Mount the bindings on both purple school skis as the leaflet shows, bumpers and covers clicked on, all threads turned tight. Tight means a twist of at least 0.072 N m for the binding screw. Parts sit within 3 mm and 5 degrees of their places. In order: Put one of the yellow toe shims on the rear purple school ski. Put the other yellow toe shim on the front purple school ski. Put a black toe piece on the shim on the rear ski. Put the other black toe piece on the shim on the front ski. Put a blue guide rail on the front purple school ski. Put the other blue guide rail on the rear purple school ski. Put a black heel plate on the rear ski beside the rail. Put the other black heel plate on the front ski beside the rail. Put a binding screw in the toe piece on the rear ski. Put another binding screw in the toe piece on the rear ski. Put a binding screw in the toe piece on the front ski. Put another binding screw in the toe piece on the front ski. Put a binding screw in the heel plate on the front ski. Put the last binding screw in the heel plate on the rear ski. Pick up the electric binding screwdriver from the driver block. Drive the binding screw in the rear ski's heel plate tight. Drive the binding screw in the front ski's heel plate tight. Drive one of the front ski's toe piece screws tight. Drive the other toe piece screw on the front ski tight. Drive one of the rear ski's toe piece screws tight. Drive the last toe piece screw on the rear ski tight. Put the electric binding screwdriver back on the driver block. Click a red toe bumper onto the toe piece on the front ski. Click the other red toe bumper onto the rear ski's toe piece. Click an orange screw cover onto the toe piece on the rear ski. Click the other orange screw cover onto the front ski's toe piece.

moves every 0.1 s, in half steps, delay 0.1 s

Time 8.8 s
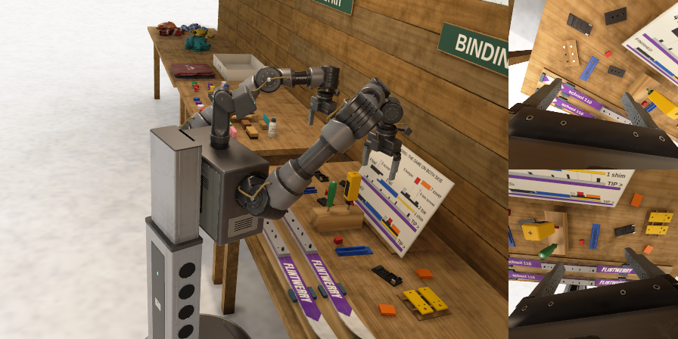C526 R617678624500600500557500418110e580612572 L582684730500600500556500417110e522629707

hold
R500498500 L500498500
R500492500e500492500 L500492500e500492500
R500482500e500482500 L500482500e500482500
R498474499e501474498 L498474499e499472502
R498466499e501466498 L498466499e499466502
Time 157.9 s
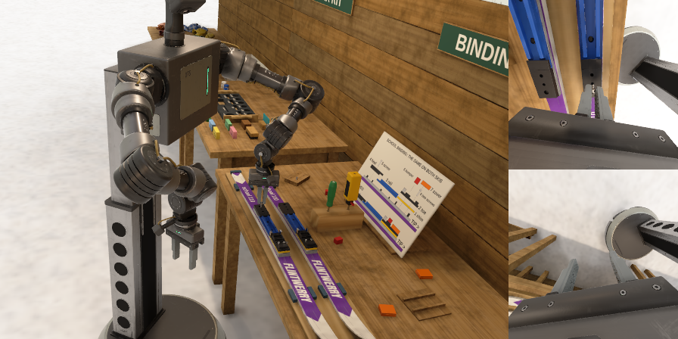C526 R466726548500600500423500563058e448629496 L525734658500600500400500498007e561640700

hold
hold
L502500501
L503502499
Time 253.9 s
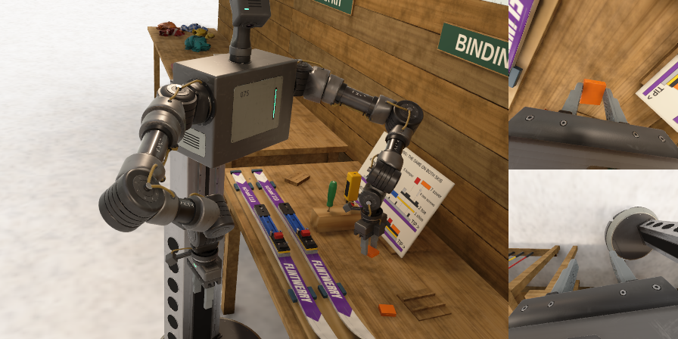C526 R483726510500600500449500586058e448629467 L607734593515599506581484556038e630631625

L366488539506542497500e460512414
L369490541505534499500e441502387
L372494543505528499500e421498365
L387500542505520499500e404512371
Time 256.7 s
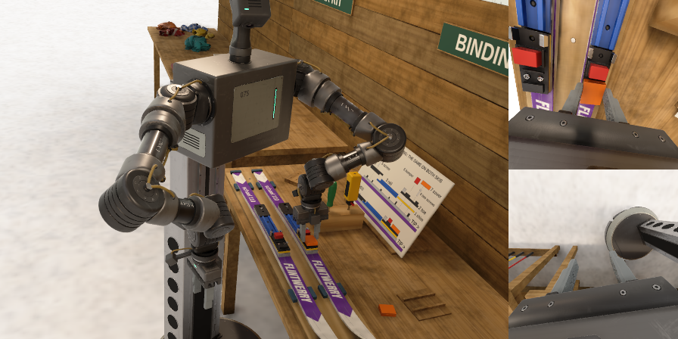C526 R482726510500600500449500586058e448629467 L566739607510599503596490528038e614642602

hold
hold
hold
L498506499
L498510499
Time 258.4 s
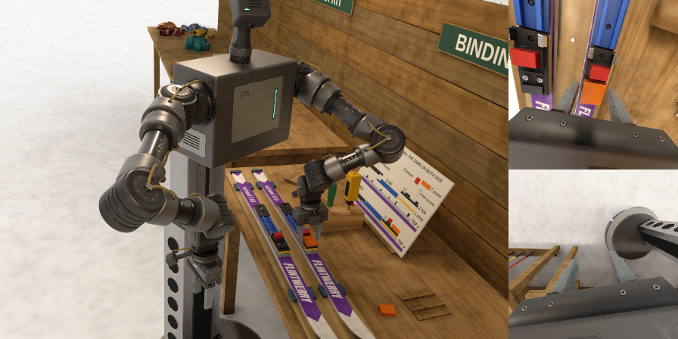C526 R483726510500600500449500586058e448629467 L565739607510599502596490527055e613643602

hold
hold
hold
L500486500
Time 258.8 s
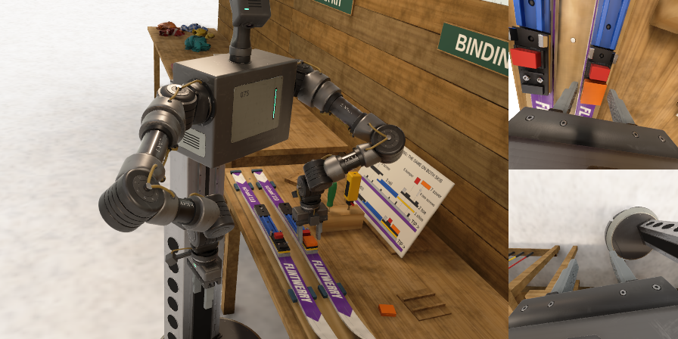C526 R483726510500600500450500586058e448629467 L566739607510599502596490527055e613643602

L502472497500498500506
L512468479499492502500
L526474460499486502500
L547482432497474501500e530448516
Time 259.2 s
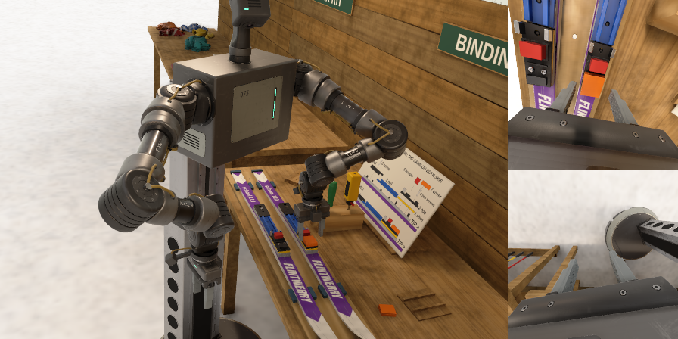C526 R482726510500600500449500586058e448629467 L568734603509600502594490532061e616637602

L562490414496464502500
L574498402496454502500
L580504396495448501500
L579510398494444503500
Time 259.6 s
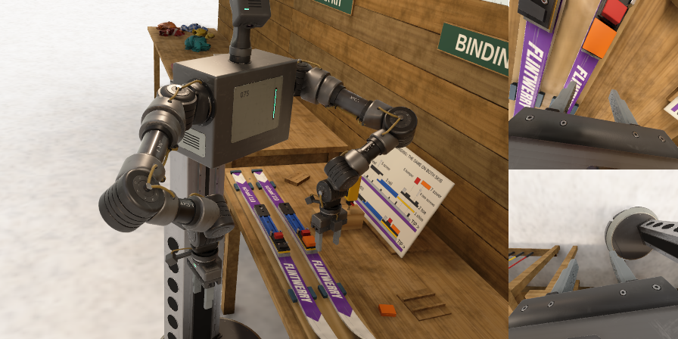C526 R483726510500600500449500586058e448629467 L580733587507600503583492555061e620630605

L582512400494440503500
L584516401494436503500e496506495
L585518404495436504500e488512486
L585522404495436504500e477522472
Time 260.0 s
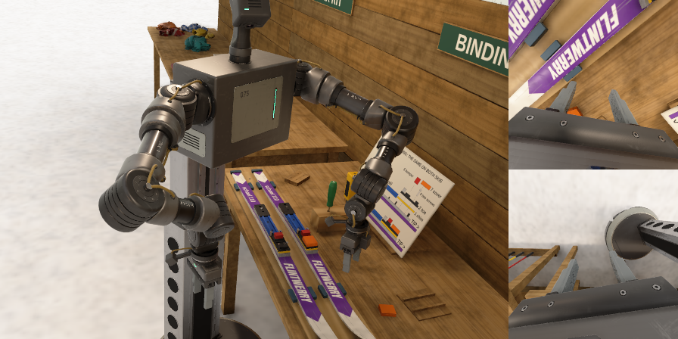C526 R483726510500600500449500586058e448629467 L599736564503600501548497588061e621630606

L584524408496440502500
L580528415497446501500
L570530425497456501500
L552528443497468501500
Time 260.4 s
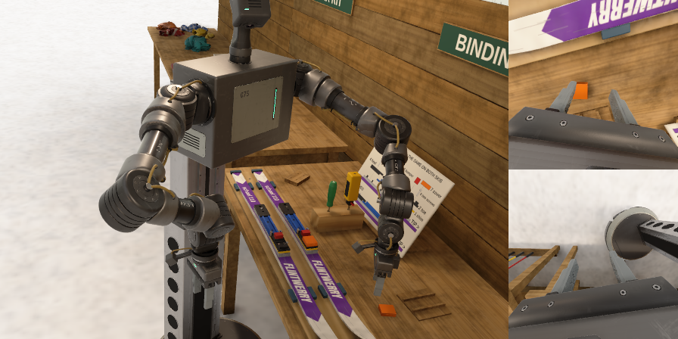C526 R483726510500600500449500586058e448629467 L615741547500600501511499599061e612637597

L536526463498480499500
L517518482498490499500
hold
hold
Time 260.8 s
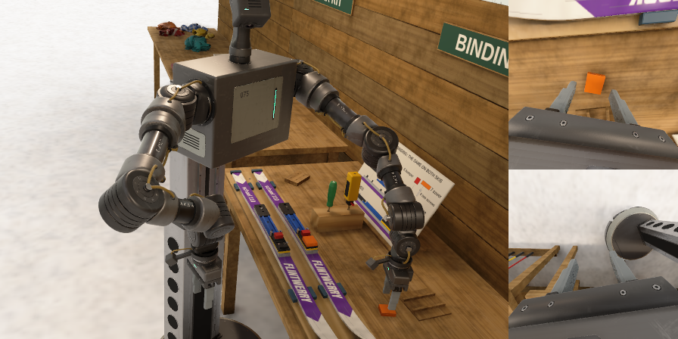C526 R483726510500600500449500586058e448629467 L620745542500600500502500600061e604642591

hold
hold
L505522503500498500500
L508544507500494500500
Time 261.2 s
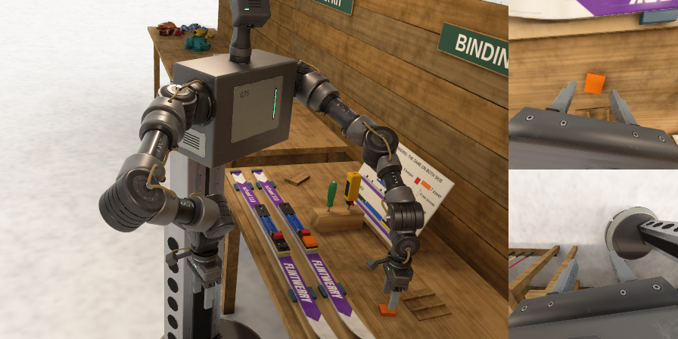C526 R483726510500600500449500586058e448629467 L620746542500600500501500600061e604643591

L506554506
L502546501
L500526500
L500510500
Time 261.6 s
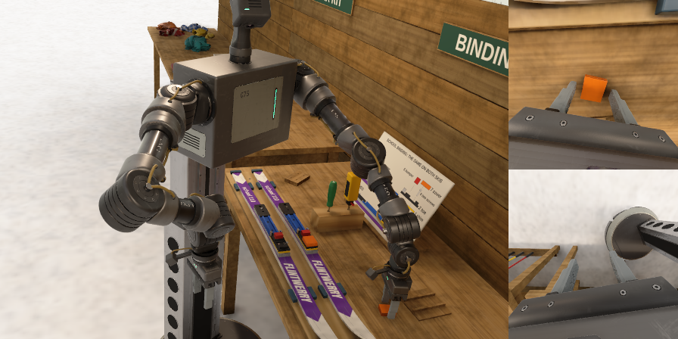C526 R483726510500600500449500586058e448629467 L621755543500600500499500600061e595651588

hold
hold
hold
L500500500500500500460
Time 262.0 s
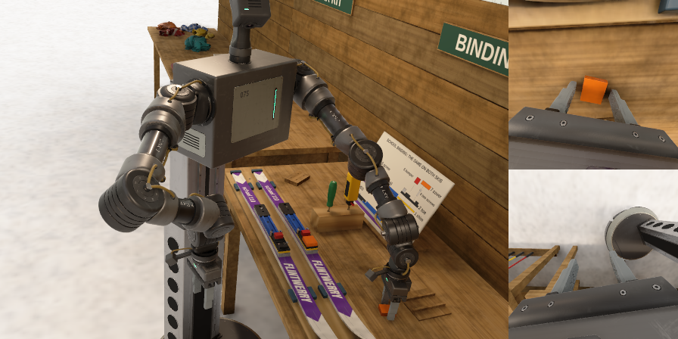C526 R483726510500600500449500586058e448629467 L621755543500600500499500600061e595652588

L500498500500500500460
L500500500500500500460
L500500500500500500460
L500500500500500500490
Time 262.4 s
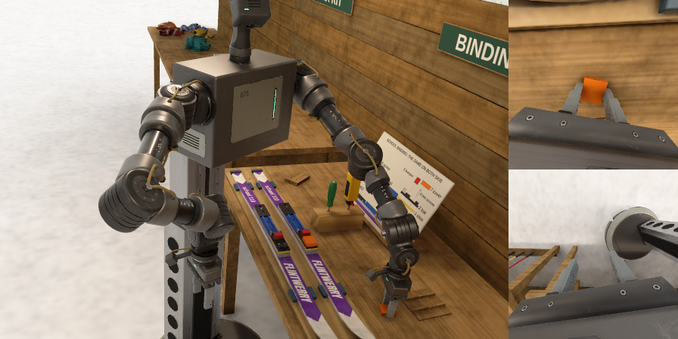C526 R483726510500600500449500586058e448629467 L621755543500600500499500600038e594652588

L499500502500500500490
L499500502500500500490
hold
L500500500
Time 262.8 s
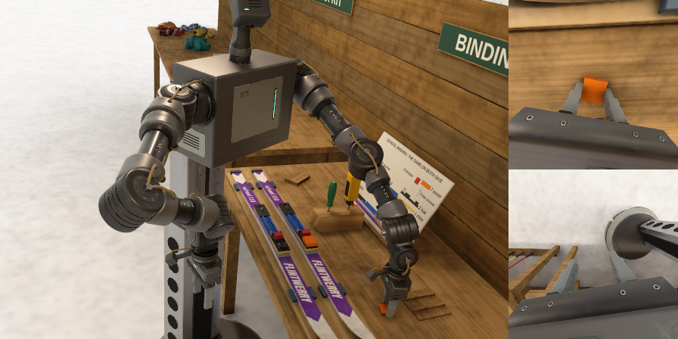C526 R483726510500600500449500586058e448629467 L621755543500600500499500600038e595652588

hold
hold
hold
hold
L499486502
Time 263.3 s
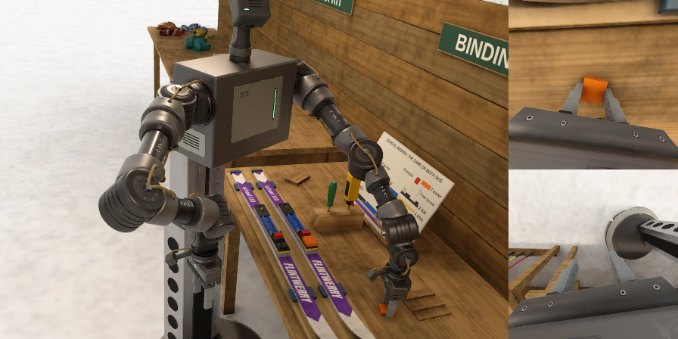C526 R483726510500600500449500586058e448629467 L621755543500600500499500600038e595652588

L494472506502502501500
L477462519502506501500
L454460535502510501500
L433458551499516502500
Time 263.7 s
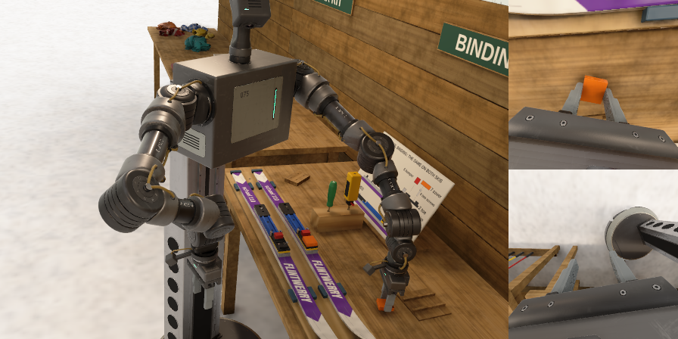C526 R483726510500600500449500586058e448629467 L617749546500600501503499600038e607644595

L417460562498522503500
L404464569498530503500
L396466574500536504500
L392470578500542504500
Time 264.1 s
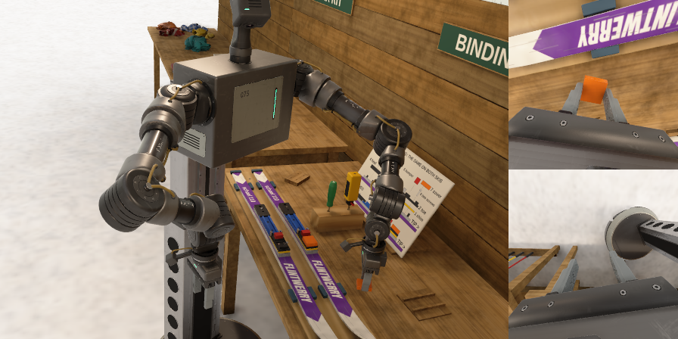C526 R483726510500600500449500586058e448629467 L599741559499600499522502597038e619640608

L391474579500548504500
L393478579500554504500e504494505
L391480579499560506500e498498496
L391482579497564505500e491504488
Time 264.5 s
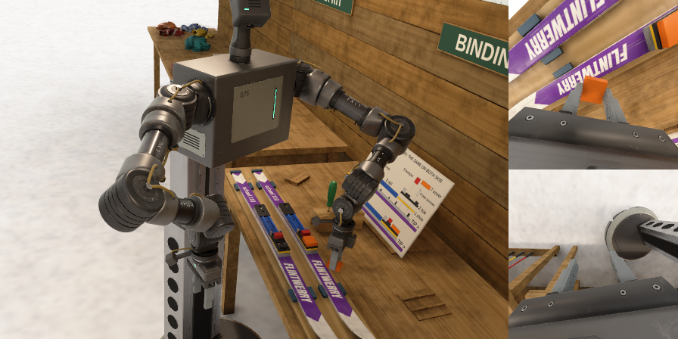C526 R483726510500600500450500586058e448629467 L577736575496600498556504583038e621638610

L389484578497568505500
L392488578497568505500
L393492576495564504500
L404498569495556504500
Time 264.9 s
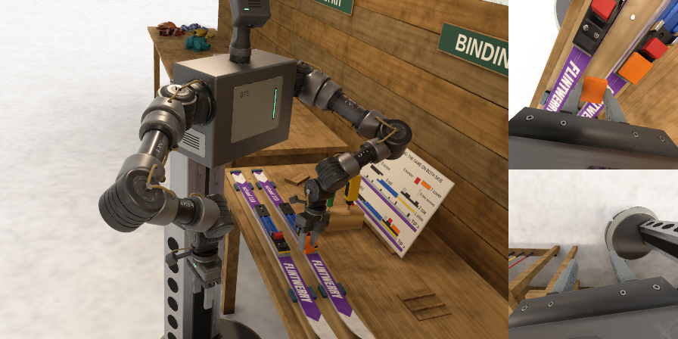C526 R483726510500600500449500586058e448629467 L558733588493600498584508553038e618641607

L421504556496544502500
L448514537499528502500
L474522520499514502500
L491518507
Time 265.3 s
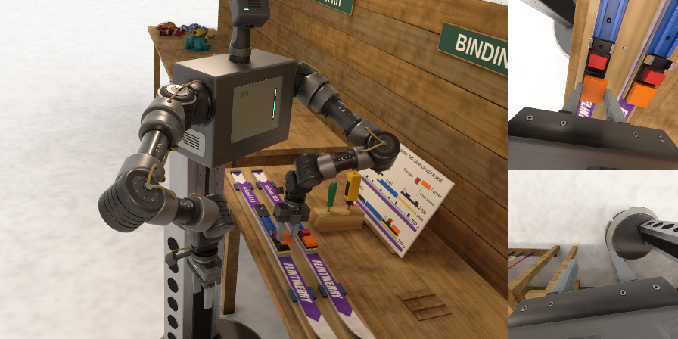C526 R482726510500600500449500586058e448629467 L543735598490599497596510527038e609650600

hold
hold
L500500500
hold
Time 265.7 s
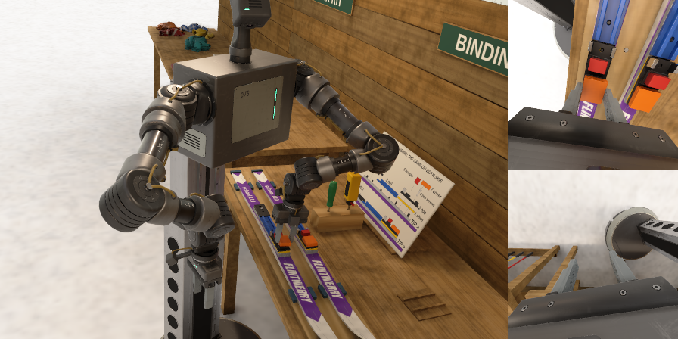C526 R483726510500600500449500586058e448629467 L543736599490599497596511527038e609651601

L500502500
L501506503
L501510503500498500500
L499508502
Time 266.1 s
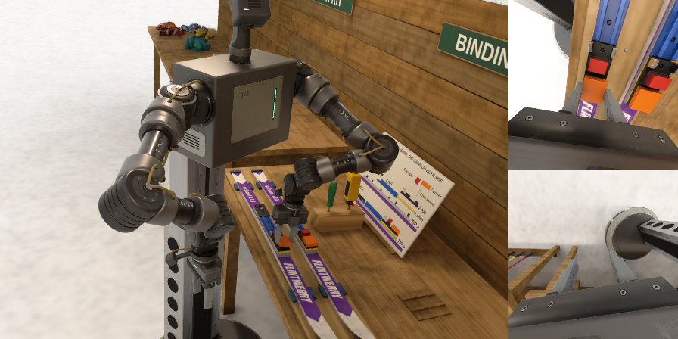C526 R483726510500600500449500586058e448629467 L543738599490599497596510527038e609652602

L498506499
L495502497499502497500
L494502499502502492500
L495502501505502484500e450486436
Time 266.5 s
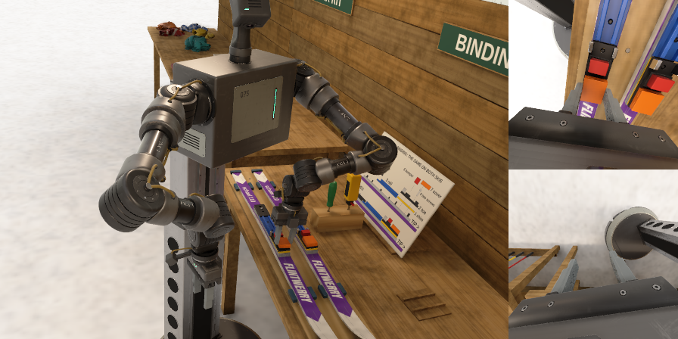C526 R483726510500600500449500586058e448629467 L542738599492600497596508527038e606653599

L497502501506500482500e440476428
L499502502e457478451
L498502503e484484476
L500504504500500500500e495496492
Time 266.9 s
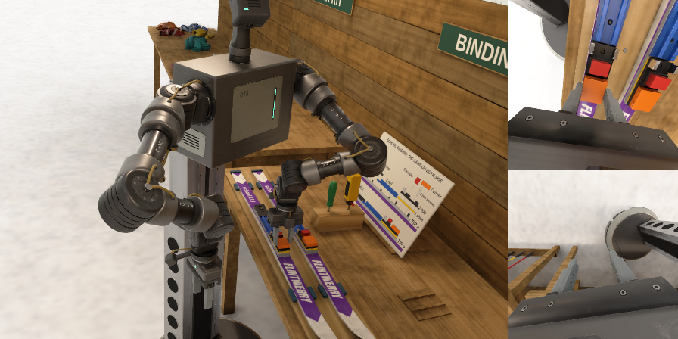C526 R482726510500600500449500586058e448629467 L542739599500600500596500527038e598649589

L501506503
L502506501
L502504501
L502506501500498500500
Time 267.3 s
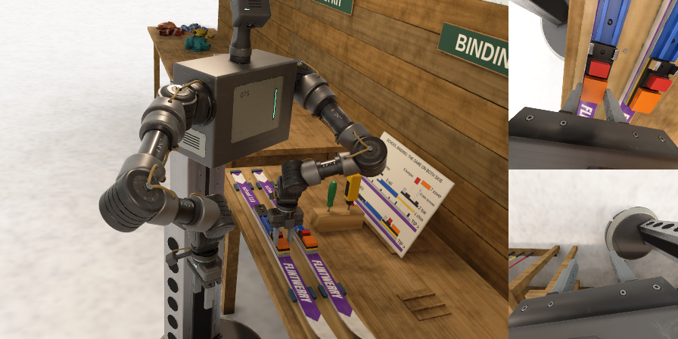C526 R483726510500600500449500586058e448629467 L542739599500600500596500527038e598649589

hold
hold
L502508501
L502512501
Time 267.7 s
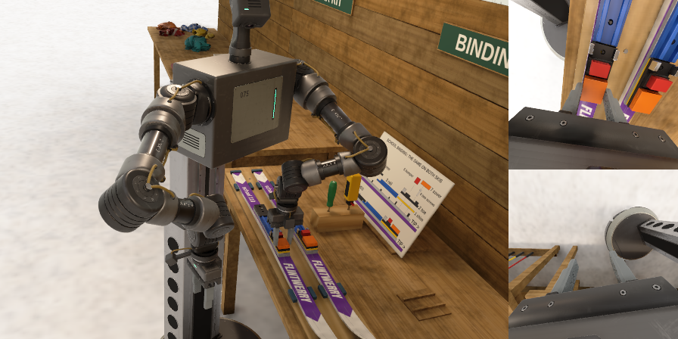C526 R483726510500600500449500586058e448629467 L542739599500600500596500528038e598649590

L502514501
L503516502
L503518502
L503522502
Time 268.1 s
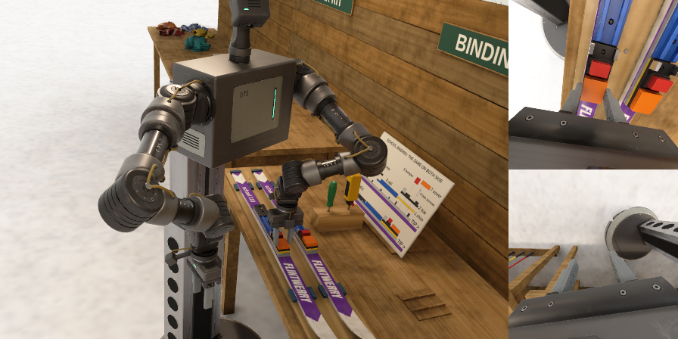C526 R482726510500600500449500586058e448629467 L542740599500600499596500528038e599649590

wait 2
L503512502
L503502502501500498517
L503500502
hold
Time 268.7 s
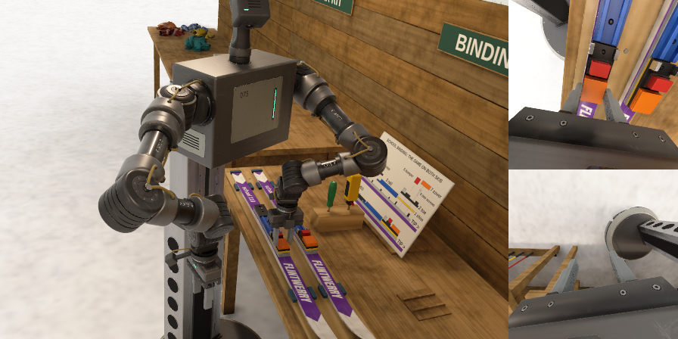C526 R483726510500600500449500586058e448629467 L542740599500600500596500528049e598649590

hold
hold
hold
hold
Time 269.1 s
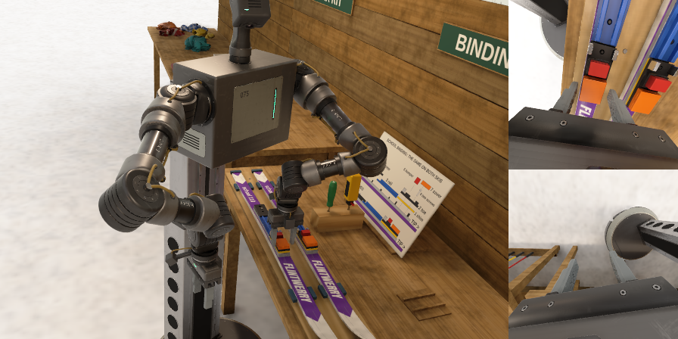C526 R483726510500600500449500586058e448629467 L542740599500600500596500528055e598649589

L500484500
L500462500
L500432500
L498410499e482404448
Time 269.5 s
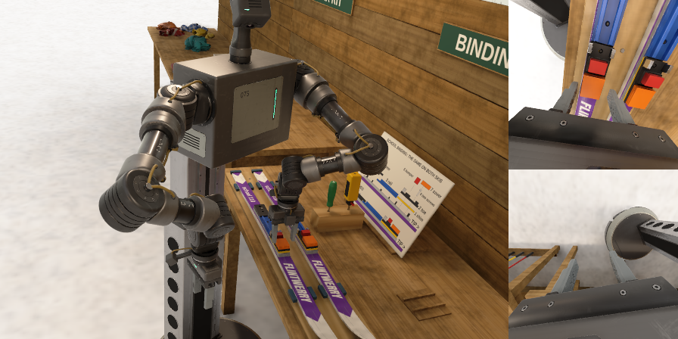C526 R483726510500600500449500586058e448629467 L542732599500600500596500528055e597643586

L500400500e472378442
L500400500e475378453
L500422500e476398470
L500446500e452374463
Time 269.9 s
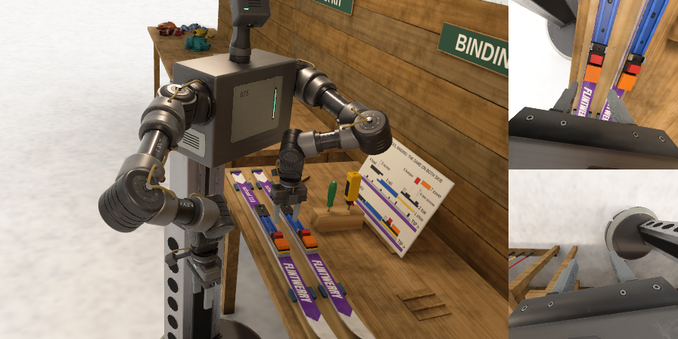C526 R482726510500600500450500586058e448629467 L542715599500600500596500528055e593625578

L502472501e454400471
Le477448489
hold
hold
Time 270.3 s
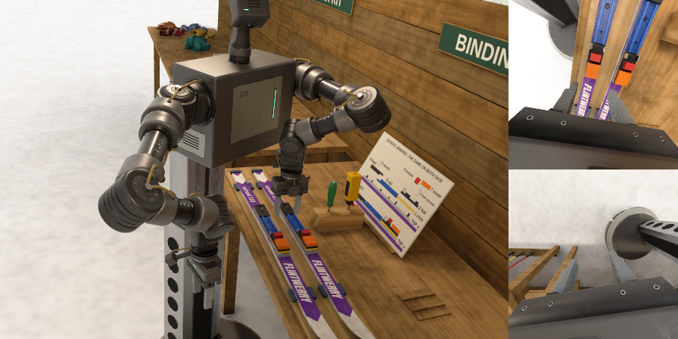C526 R482726510500600500449500586058e448629467 L542710599500600500596500528055e586607573

hold
hold
hold
hold
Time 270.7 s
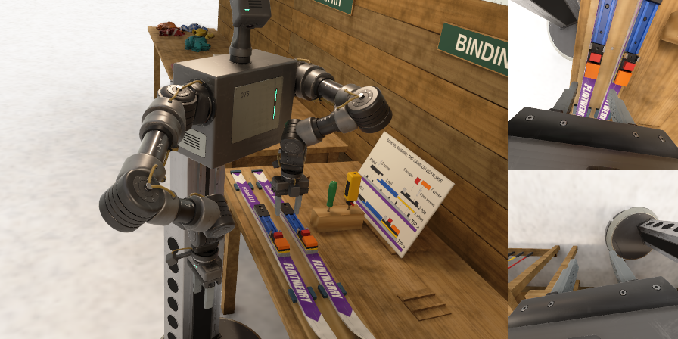C526 R483726510500600500449500586058e448629467 L542710599500600500596500528055e586607573

hold
hold
hold
hold
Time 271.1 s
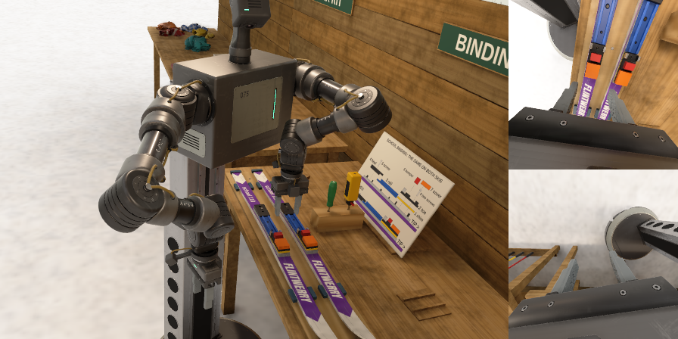C526 R483726510500600500449500586058e448629467 L542710599500600500596500528055e586607573

hold
hold
hold
hold
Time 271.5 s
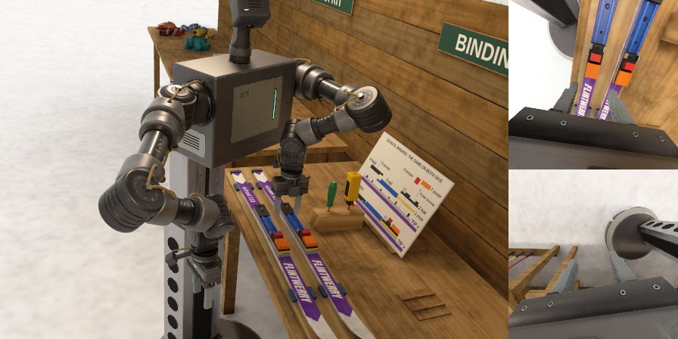C526 R483726510500600500449500586058e448629467 L542710599500600500596500528055e586607573

hold
hold
hold
hold
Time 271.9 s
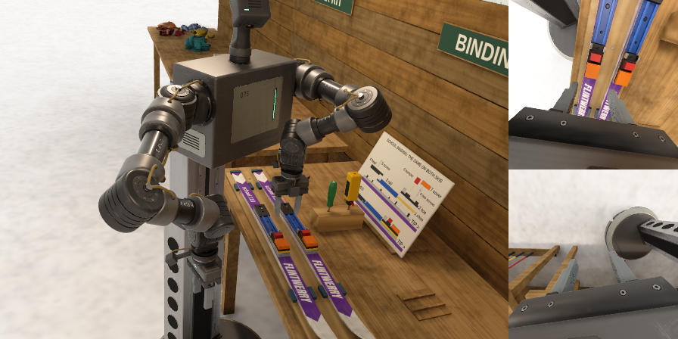C526 R483726510500600500449500586058e448629467 L542710599500600500596500528055e586607573

done
